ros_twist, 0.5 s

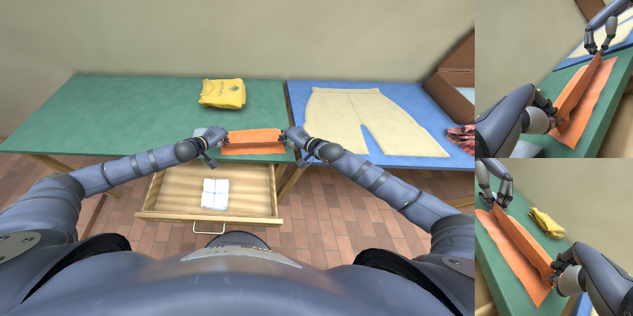R 559 -172 844, 37 26 -89, 73 51 46, 0, tips 13 44 122, 21 55 125, 4 55 124, -12 51 122, -28 52 109. L 541 75 845, 37 -27 -89, -73 51 -46, 0, tips 14 -40 126, 22 -50 125, 4 -50 126, -13 -47 122, -27 -49 109. Base. Head 3 58. Camera 119 4 1400, 53 3 -85, 5 -100 0

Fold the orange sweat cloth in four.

right_twist: {linear: {x: -0.021, y: -0.001, z: -0.023}, angular: {x: 0.05, y: -0.07, z: 0.03}}
right_gripper: {position: 0.000}
right_thumb: {thumb_x: 0.000, thumb_y: 0.000, thumb_z: 0.000}
right_index: {index_x: 0.000, index_y: 0.000, index_z: 0.000}
right_middle: {middle_x: 0.000, middle_y: 0.000, middle_z: 0.000}
right_ring: {ring_x: 0.000, ring_y: 0.000, ring_z: 0.000}
right_little: {little_x: 0.000, little_y: 0.000, little_z: 0.000}
left_twist: {linear: {x: -0.023, y: -0.001, z: -0.024}, angular: {x: -0.04, y: -0.07, z: -0.04}}
left_gripper: {position: 0.000}
left_thumb: {thumb_x: 0.000, thumb_y: 0.000, thumb_z: 0.000}
left_index: {index_x: 0.000, index_y: 0.000, index_z: 0.000}
left_middle: {middle_x: 0.000, middle_y: 0.000, middle_z: 0.000}
left_ring: {ring_x: 0.000, ring_y: 0.000, ring_z: 0.000}
left_little: {little_x: 0.000, little_y: 0.000, little_z: 0.000}
cmd_vel: {linear: {x: 0.000, y: 0.000}, angular: {z: 0.000}}
head: {pan: 0.00, tilt: 0.00}
